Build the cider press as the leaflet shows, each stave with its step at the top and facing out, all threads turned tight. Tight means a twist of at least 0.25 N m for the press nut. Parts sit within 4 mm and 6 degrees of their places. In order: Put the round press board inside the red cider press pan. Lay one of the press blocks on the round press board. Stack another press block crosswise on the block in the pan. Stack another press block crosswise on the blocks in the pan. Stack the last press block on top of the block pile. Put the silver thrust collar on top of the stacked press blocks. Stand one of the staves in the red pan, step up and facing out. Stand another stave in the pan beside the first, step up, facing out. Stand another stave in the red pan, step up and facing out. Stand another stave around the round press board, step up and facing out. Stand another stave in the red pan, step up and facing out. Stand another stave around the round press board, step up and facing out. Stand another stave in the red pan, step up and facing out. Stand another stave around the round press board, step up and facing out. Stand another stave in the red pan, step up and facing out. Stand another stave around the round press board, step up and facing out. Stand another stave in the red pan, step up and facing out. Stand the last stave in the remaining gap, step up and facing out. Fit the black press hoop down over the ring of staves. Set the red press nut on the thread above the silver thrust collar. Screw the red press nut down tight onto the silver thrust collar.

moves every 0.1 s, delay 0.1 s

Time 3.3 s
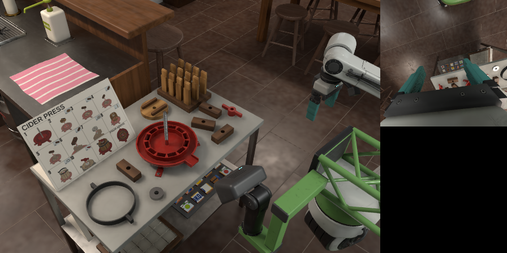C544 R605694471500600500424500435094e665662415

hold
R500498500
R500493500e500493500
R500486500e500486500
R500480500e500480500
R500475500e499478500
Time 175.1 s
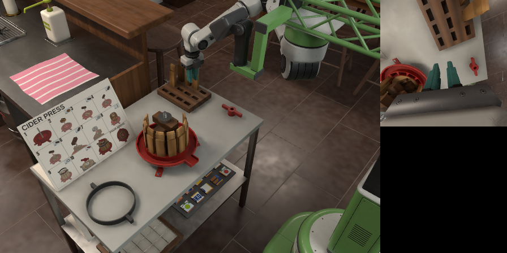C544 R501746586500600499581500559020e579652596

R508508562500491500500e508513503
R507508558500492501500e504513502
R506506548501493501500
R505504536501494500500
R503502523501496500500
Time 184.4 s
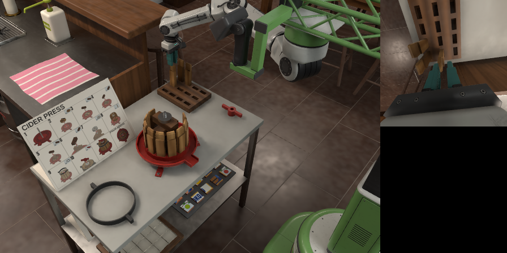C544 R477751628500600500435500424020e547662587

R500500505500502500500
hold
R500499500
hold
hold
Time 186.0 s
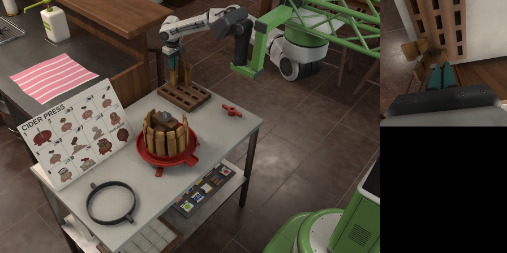C544 R477760631500600500432500426009e544671586

hold
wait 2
R500493500
R500484500
R500469499500499500500e505475501
R500457496500496500500
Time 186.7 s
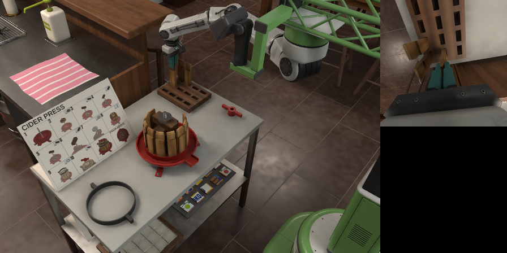C544 R477757631500600500432500426008e545669586

R502452489500490500500
R503455480499482500500
R503467468499471500500e519466503
R504482458500461500500e519470502
R506495450500454500500e518479503
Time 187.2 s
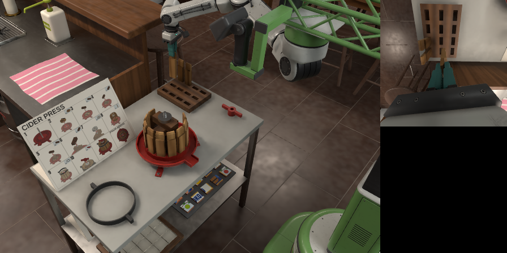C544 R478735622500600500455500411008e552651588

R506501447499451500500e516487503
R505503445499449500500e511491502
R505504445500449500500e508493501
R506503446500449500500e505496501
R506504446500450499500e502498500
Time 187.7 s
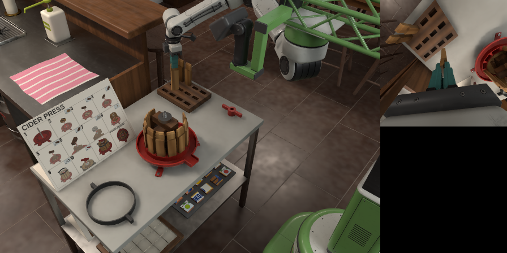C544 R480735597500600500534500406008e560643589

R506504445499450500500e498499499
R506504445499449500500e495500498
R506503446500449500500e492501497
R505503445500450500500e488503496
R505503446500450500500e485504495
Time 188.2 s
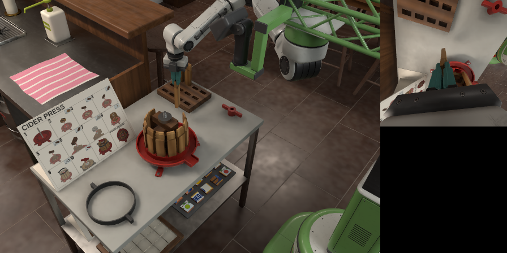C544 R484737568500600500596500472008e559642588

R505503448499451500500e484503494
R505503454499457500500e483504493
R504503461500464500500e484504493
R503502472500473500500e487503494
R503501480500482500500
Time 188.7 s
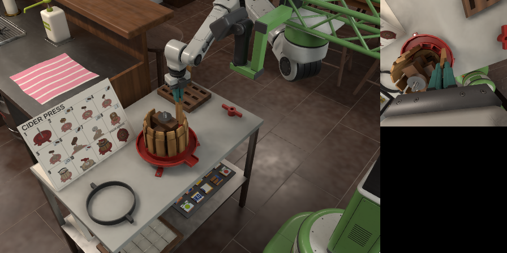C544 R487739540500600500580500560008e550644585

R501500489499490500500
R501500494499495500500
R500500498500498500500
hold
hold
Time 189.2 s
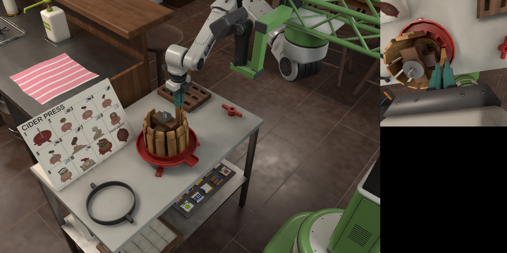C544 R487740534500600499567501574008e548644584

hold
hold
R501504500
R502510500501500500500
R502514499
R500514499
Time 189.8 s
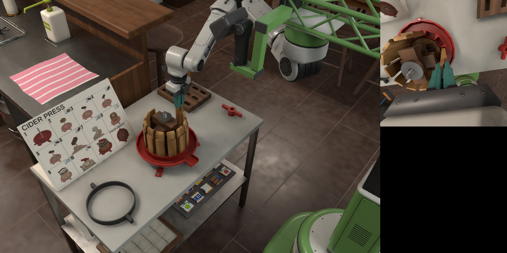C544 R488742534500600500567500574008e547646584

R500515500
R500515500e495508499
R501511500
R500507500
hold
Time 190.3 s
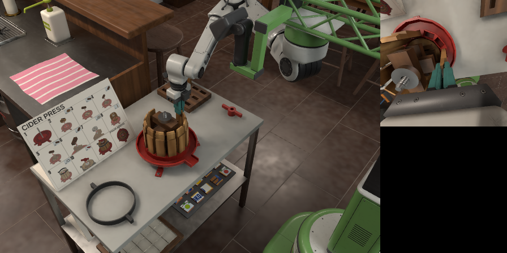C544 R488749534500600501567500574008e545651584

hold
R500500500
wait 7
R500500500500500500510
R500500500500500500509
hold
hold
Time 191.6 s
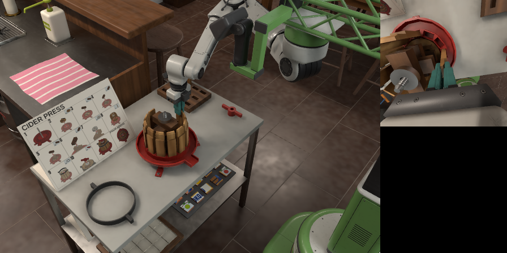C544 R488750534500600501567499574014e545651584

hold
R500496500
R500491500
R501483502
R501477504
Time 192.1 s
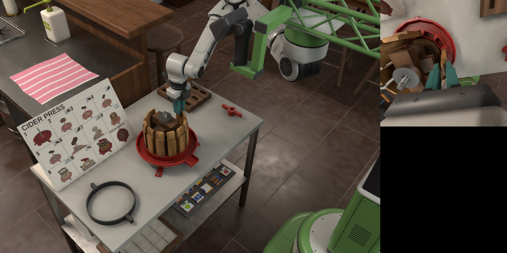C544 R488747534500600501567500574017e545650584

R502478516
R503486532500500500503e521487507
R505495548e529493512
R506501558e530500513
R506506564e531505514
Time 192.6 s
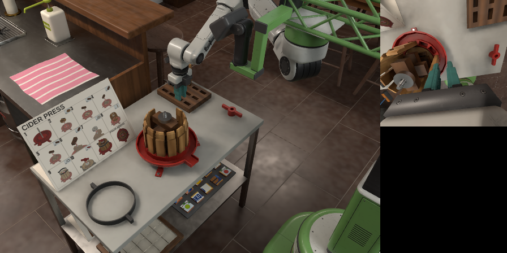C544 R489740550500600501567500574020e555643587

R506508565e527508512
R507509565e523510510
R507508565500500500500e519510508
R507508565e516512507
R506509565e511514506
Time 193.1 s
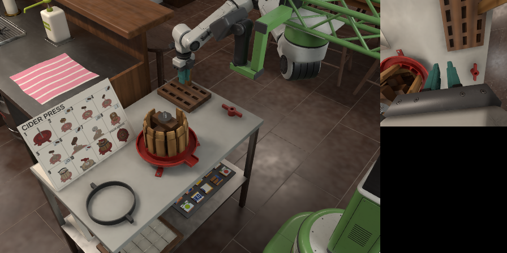C544 R492744585500600500567500574020e569648593

R506509565
R506508564500500500500
R506508562e501520503
R506507557e495516501
R504506546
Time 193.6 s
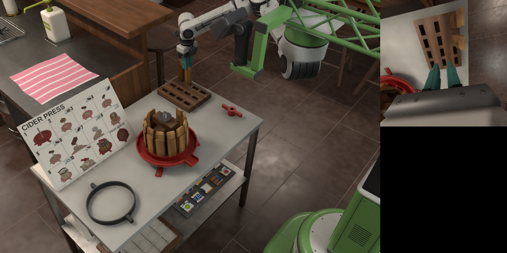C544 R495749616500600499567500574020e572657596

R503504534
R501502521
R501501511
R500500505
hold
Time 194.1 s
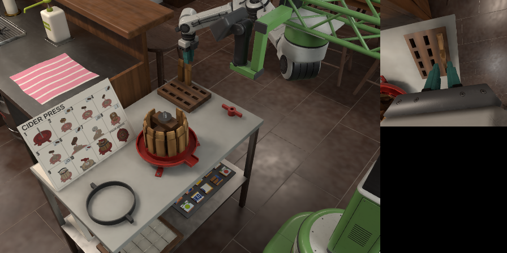C544 R497751632500600500567500574020e569664596

R500499500500501500500
hold
hold
R500506500
R500512500
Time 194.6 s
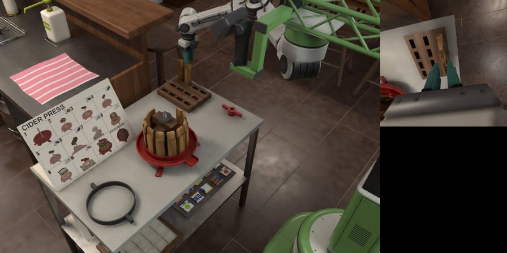C544 R497751633500600500568500573020e569664596

R500518499500501500500
R500519500500501500480e495510499
R500514500
R500507500
hold
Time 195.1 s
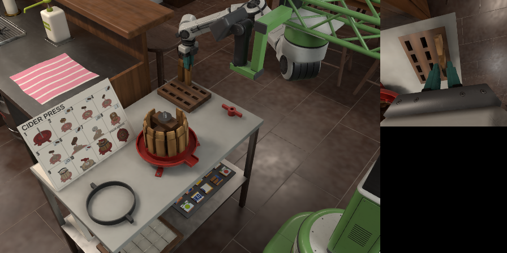C544 R497759633500600499569500573020e568669596

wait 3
R500500500
hold
hold
R500493499
R500484499500501500500
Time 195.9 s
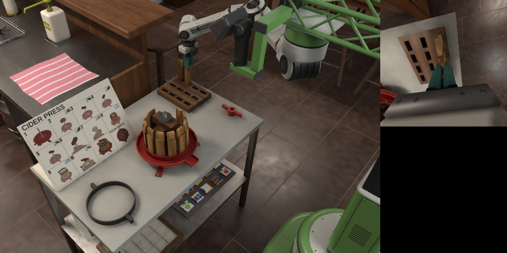C544 R497760633500600499569500573008e568669596

R499469497500503500500
R497459492500505500500e507471499
R493454478500514500500e506462497
R489457463500523500500e503460495
R484464449500531500500e498461492
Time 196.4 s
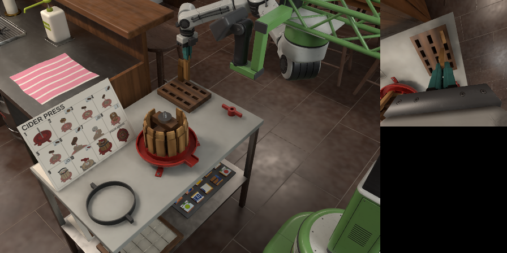C544 R495741626500600500579500561008e570657596

R481472442500536500500e492466490
R480481437499539500500e487470488
R480487436499541500500e482473486
R480494435500542500500e475476483
R479500435500542500500e471481482
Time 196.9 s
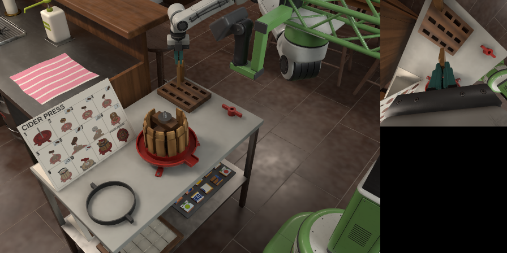C544 R485730594499600500600501497008e565639590

R479504435499542500500e468485480
R480507436499541500500e466490480
R481509437500540500500e470507488
R481508439500539500500e474524496
R482509444500536500500e476535500
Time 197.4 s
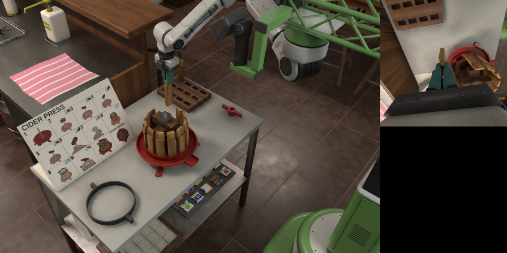C544 R474733560500600501572500430008e549633580

R484509451500532500500e476532497
R488510463499525500500
R492510474499517500500
R495509486500510500500
R498507493500505501500
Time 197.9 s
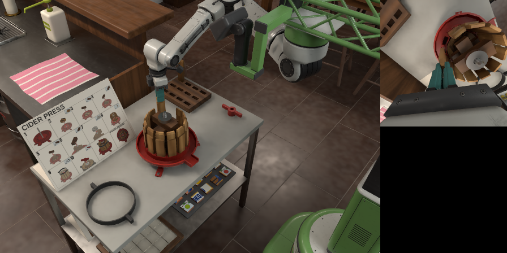C544 R468738540501600500535500406008e538646578

hold
hold
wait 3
R499505501
R499510501
R500514500
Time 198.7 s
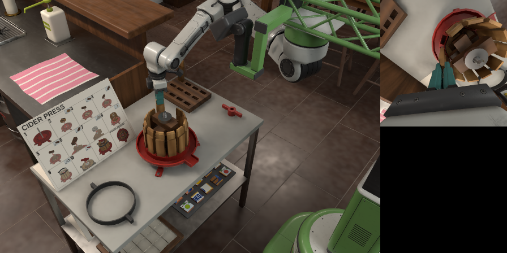C544 R467740538500600500531500405008e536648577

R500515500
R500516500e496508499
R500515500e495508498
R501511499e497506499
R500507500
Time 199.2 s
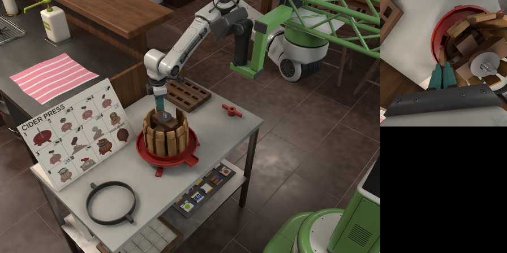C544 R467749538500600500531500405008e534653577

R500503500
hold
hold
R500500500500500500510
R500500500500500500509
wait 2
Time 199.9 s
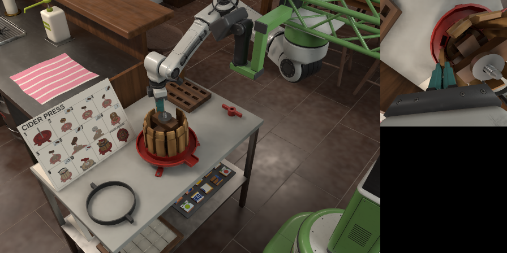C544 R467750538500600500531500405008e534654577

hold
R501500500
R501497500
R500491500
R500483501
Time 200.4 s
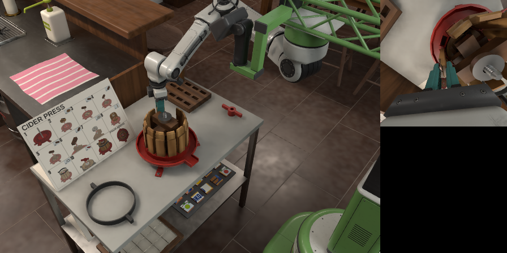C544 R467750538500600500531500405017e534654577

R501477502
R502478511500503500500e509485503
R505484525500507500500e515486507
R508491540500512500503e522492513
R511498551500515500500e525498516
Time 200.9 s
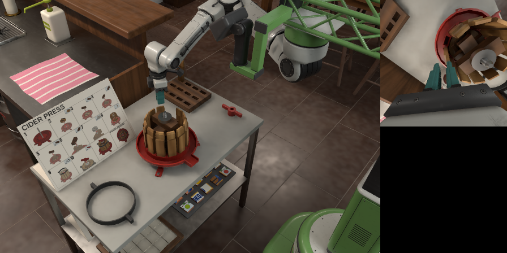C544 R468741544500600500526500403017e539647579

R512504558500517500500e525502516
R512507561500518500500e524505515
R512507562500519500500e521507513
R513507562500519500500e519509512
R513508561500518500500e517509510
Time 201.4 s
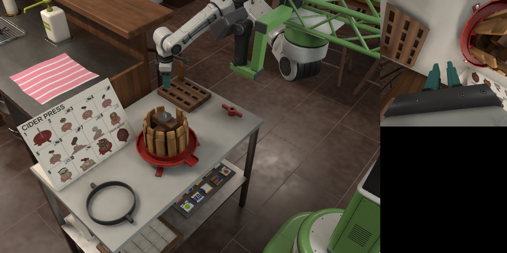C544 R474742574500600500495500400020e552649587

R513508561501518500500e512510508
R512508561501518500500e510513507
R512507562500518500500e507516506
R513507562500518500500e504516504
R513507561501518500500
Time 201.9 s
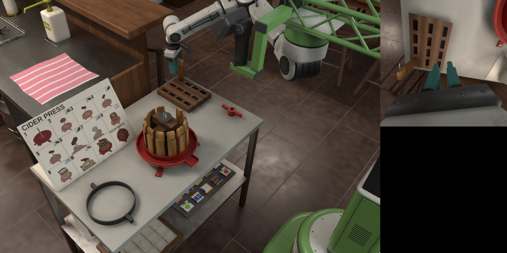C544 R480746604500600500465500406020e558655592

R512507557501517500500
R510506551500515500500
R508505541500512500500
R505503530501509500500
R503502519501506500500e488506495
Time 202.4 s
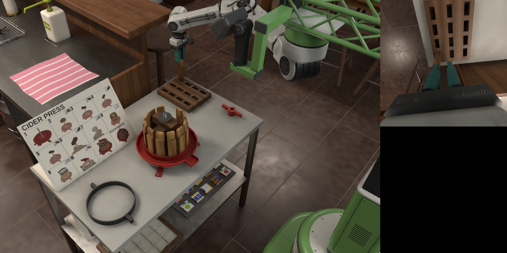C544 R486750636500600499437499423020e556667592

R502500510e492502497
R500499504501501500500
R500500501
hold
hold
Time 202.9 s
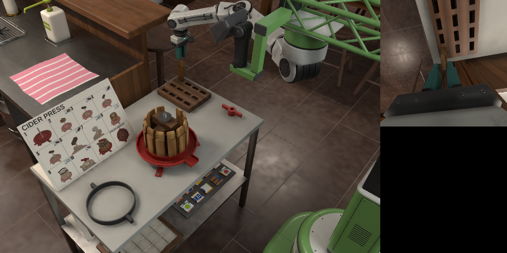C544 R487751641500600500432500426020e552669590

hold
hold
R500505501
R500512501
R500518501
R500518501500500500480
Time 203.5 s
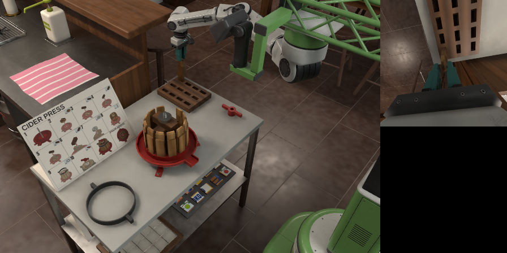C544 R487755642500600500432500426020e552671590

R499514500
R499508500
hold
hold
hold
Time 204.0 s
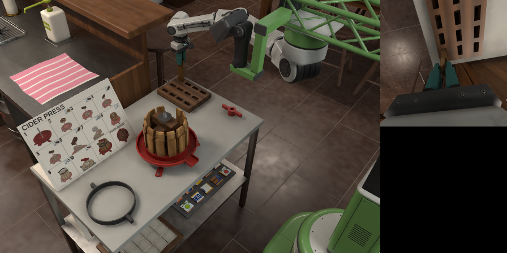C544 R487760642500600500432500426012e550676589

hold
hold
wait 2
R500493500
R500485499
R500472499
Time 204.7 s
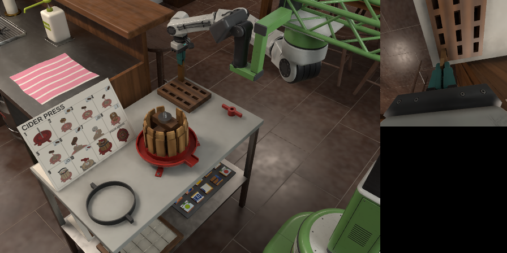C544 R487759642500600500432500426008e550675589

R500461497499498500500e505472503
R500454492499491500500
R499454485500484500500
R498465474500474500500
R497478464500464500500e516475504
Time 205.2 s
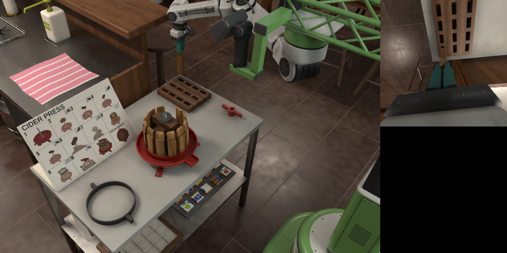C544 R487742640500600500439500421008e556661591

R496491458500457500500e515480502
R496498454499453500500e512488502
R496503453499452500500e510496503
R496503453500452500500e507497502
R496503453500452500500e504497501
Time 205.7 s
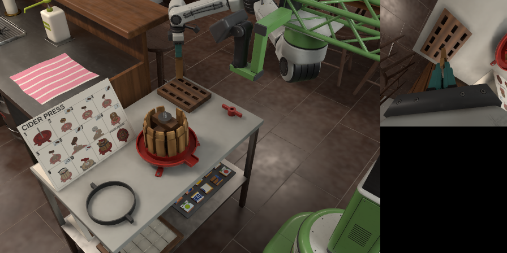C544 R485734616500600500517500401008e564652593

R495503452500452500500e501499500
R495503452499452500500e498499499
R496503453499452500500e496501499
R496502453500451500500e494502499
R496503453500451500500e491504498
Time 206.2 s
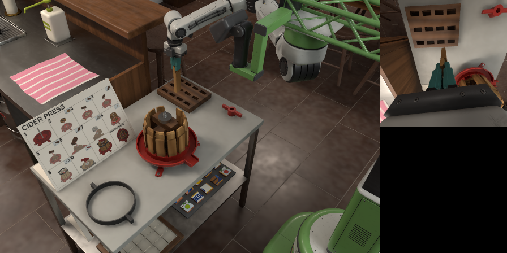C544 R483736594500600500583500444008e564651592

R495503453500452500500e489504497
R496503453499452500500e487503496
R495502452499452500500e484504495
R496503453500452500500e482505494
R496503453500452500500e481505493
